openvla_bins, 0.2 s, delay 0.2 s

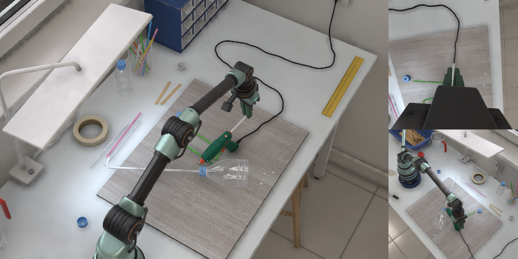R 162 -50 1977, 12 46 88, 70 59 -41, 5. Camera 1673, 0 -62 -79

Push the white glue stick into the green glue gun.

127 129 128 128 128 128 0
